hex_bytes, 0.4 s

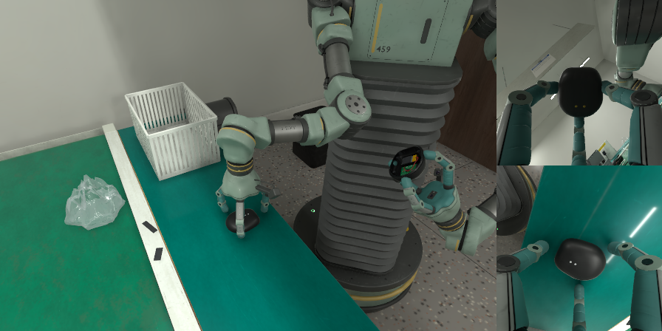R -34 606 610, 0 100 0, -89 0 -45, 98, tips 0 -60 147, 49 28 147, -48 27 146. L 314 424 550, -65 -75 10, -35 42 83, 64, tips 0 42 146, 34 -20 146, -32 -19 146. Camera 625, -2 59 81, 100 3 0

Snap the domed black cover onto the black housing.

8007FD80A80080080069680083F8007C77D77FF8487DD800800800800800800800A7B8008008008008008007F1804800
